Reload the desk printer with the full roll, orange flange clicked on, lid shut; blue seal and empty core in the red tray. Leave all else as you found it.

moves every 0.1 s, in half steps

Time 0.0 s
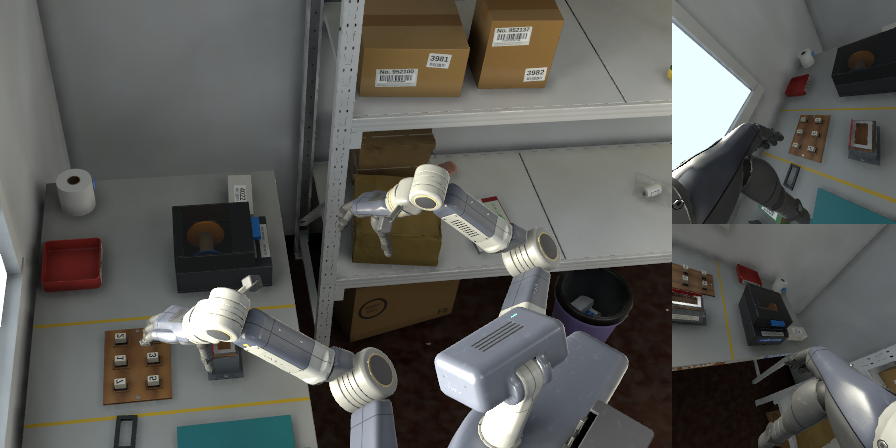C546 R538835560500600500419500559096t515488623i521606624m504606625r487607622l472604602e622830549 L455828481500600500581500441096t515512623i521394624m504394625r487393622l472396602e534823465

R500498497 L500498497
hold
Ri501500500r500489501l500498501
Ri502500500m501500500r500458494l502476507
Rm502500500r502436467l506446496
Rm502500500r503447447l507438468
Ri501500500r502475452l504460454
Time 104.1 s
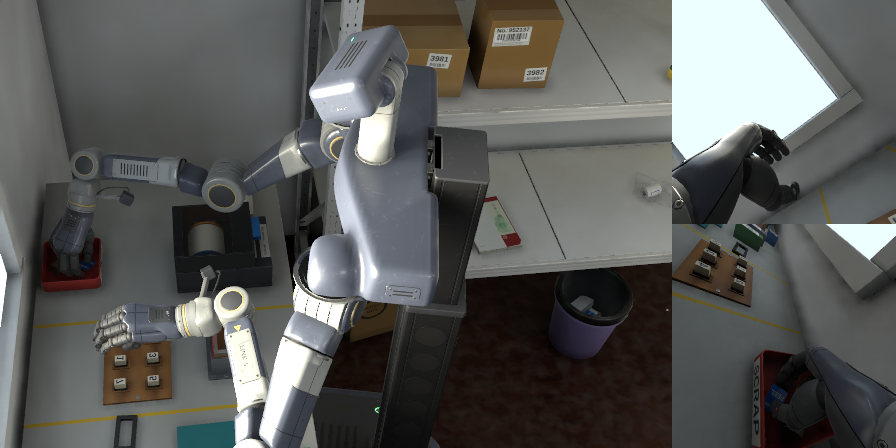C546 R384882573501600502464502407025t515526624i524566625m506566625r490541565l478540558e465828588 L421836490436576492576564510040t515481624i521426625m504426625r488425622l473423609e493824421

R503502497i500501501
R502500496t500499501l500499501
R500500494t500501501
R500492494t500503500i501503501
R502480496t500505500
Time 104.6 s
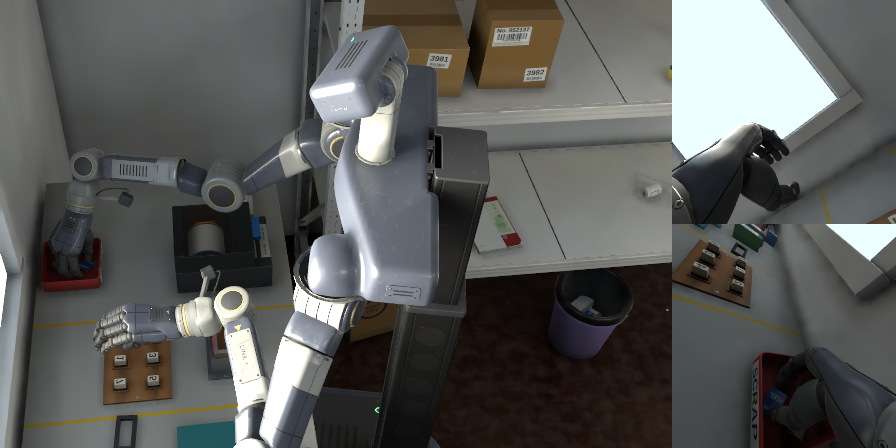C546 R384881572501600502464502407028t515524625i524566626m506567625r490541566l478539560e465828588 L422836491436576492576564510040t515481624i521426625m504426625r488425622l473423609e493824421

R501458499i500501500
R503440500t500502500i500499500
R503428500
R501420501
R503418503
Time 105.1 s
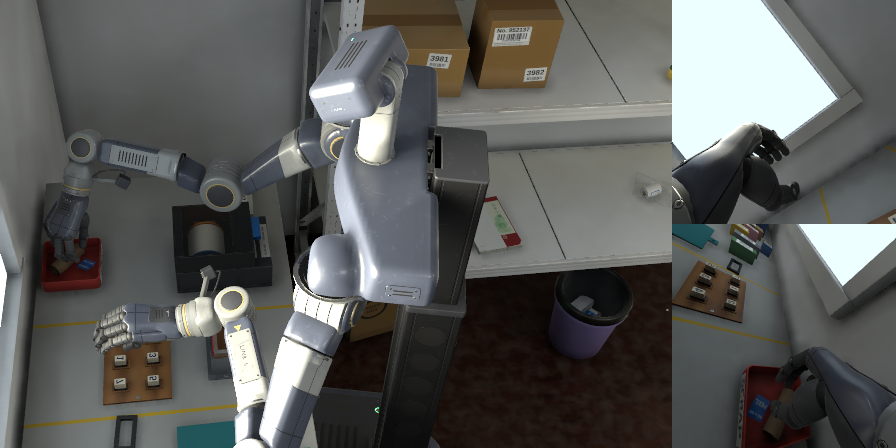C546 R384865572500600502464502407024t515527625i524566626m506567625r490541566l478539560e464826587 L422836491436576492576564510040t515481624i521426625m504426625r488425622l473423609e493824421

R504422502
R504436502
R501454501
R501476501
hold
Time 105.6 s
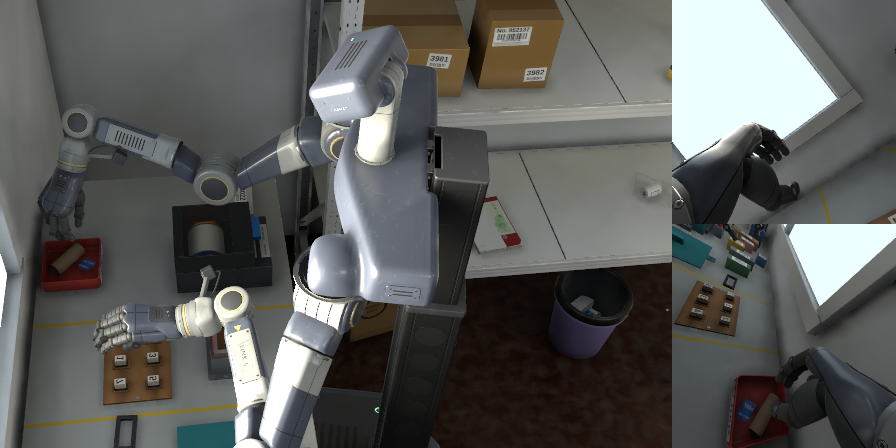C546 R384851572500600502464502407024t515527625i524566626m506567625r490541566l478539560e461822587 L422836491436576492576564510040t515481624i521426625m504426625r488425622l473423609e493824421

R504498502
hold
hold
hold
hold
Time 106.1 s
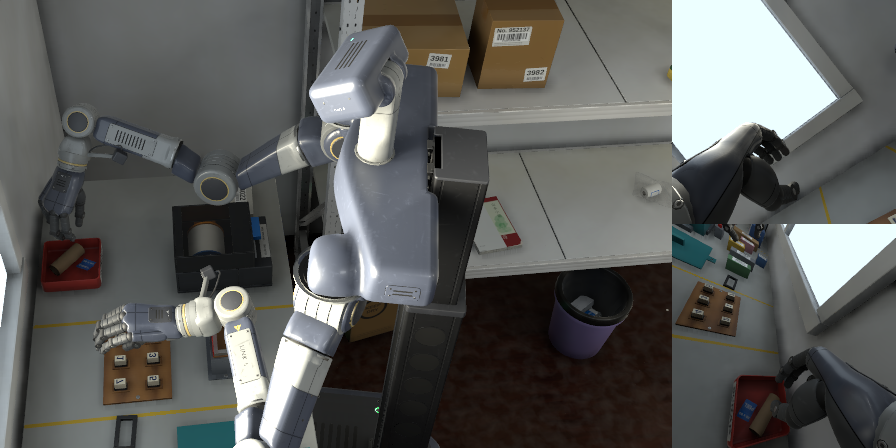C546 R384851572501600502464502407024t515527625i524566626m506567625r490541566l478539560e461822587 L422836491436576492576564510040t515481624i521426625m504426625r488425622l473423609e493824421

hold
hold
hold
hold
hold
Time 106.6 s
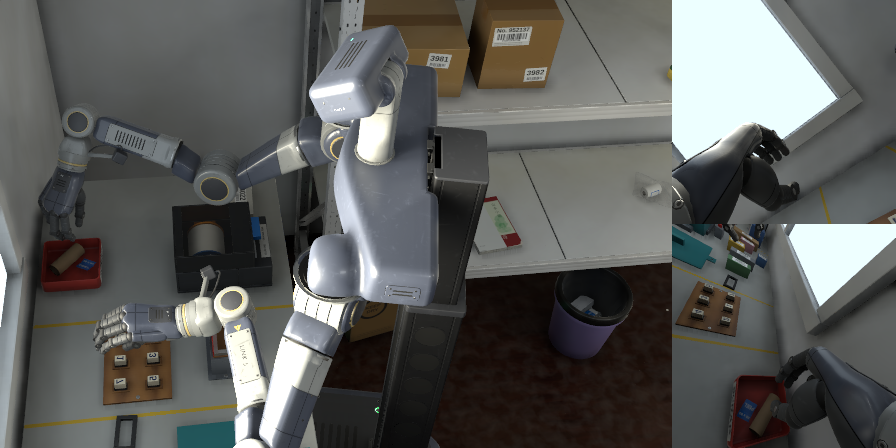C546 R384851572501600502464502407024t515527625i524566626m506567625r490541566l478539560e461822587 L421836491436576492576564510040t515481624i521426625m504426625r488425622l473423609e493824421

done
